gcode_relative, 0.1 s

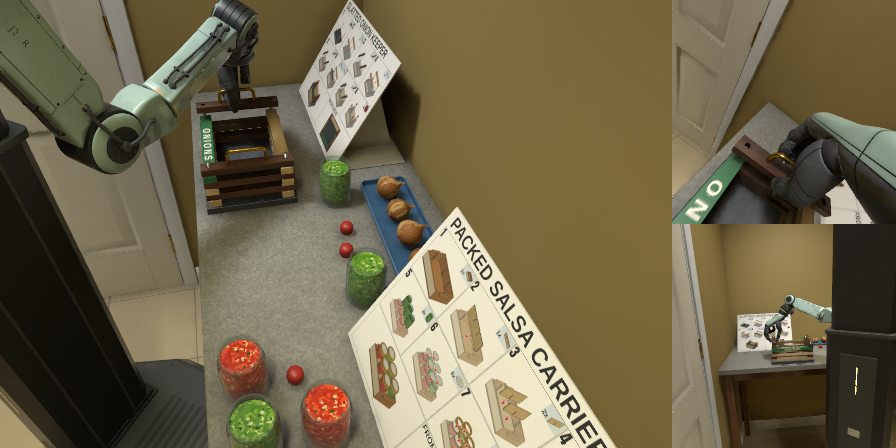R 40 552 139, 0 0 -100, -62 78 1, 20, tips 19 36 148, 31 75 150, 8 75 150, -13 52 68. Base. Camera 674 -303 711, -28 68 -68, 91 40 2

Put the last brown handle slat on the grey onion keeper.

G91 G1 X0.0 Y-0.4 Z-2.3 A0.1 B-0.5 C1.0 S4.9
